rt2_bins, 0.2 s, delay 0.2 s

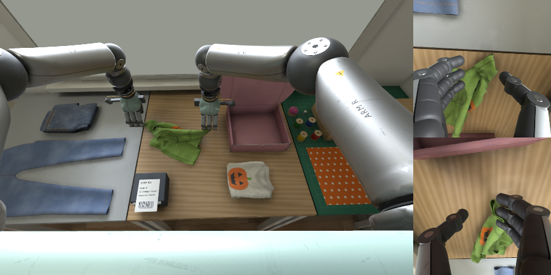R 619 -11 112, 4 0 -100, -100 1 -4, 45, tips 0 -32 145, 23 30 147, 0 31 147, -23 30 146. L 648 295 98, 3 0 -100, 100 1 3, 55, tips 0 37 145, 23 -36 147, 0 -36 147, -23 -36 146. Base. Head 0 57. Camera 127 1 748, 54 0 -84, 0 -100 0

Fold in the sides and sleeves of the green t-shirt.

0 124 129 130 128 129 128 165 128 128 128 128 128 128 128 128 128 128 128 128 126 127 132 128 129 128 143 128 128 128 128 128 128 128 128 128 128 128 128 128 128 128 128 128
